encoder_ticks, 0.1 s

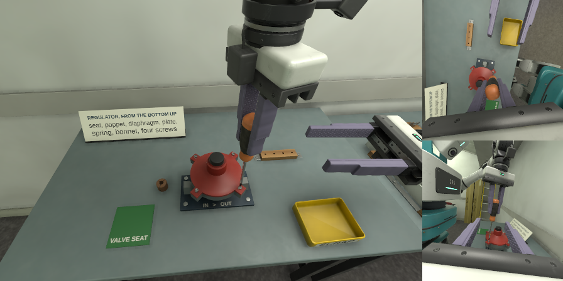R joints 5 66 -5 105 155 -74 97, 375 -201 240, 0 100 0, 100 0 0, 71. L joints 126 1 -100 84 -53 86 10, 378 -67 254, 0 0 -100, -93 -37 0, 29. Torso joints 368. Base. Head 0 46. Camera 151 0 489, 70 0 -72, 0 -100 0
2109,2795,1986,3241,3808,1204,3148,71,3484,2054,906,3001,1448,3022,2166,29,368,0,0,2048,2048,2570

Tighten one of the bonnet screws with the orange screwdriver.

2108,2795,1986,3241,3808,1204,3148,71,3525,2048,859,3006,1496,2988,2471,0,368,0,0,2048,2046,2569
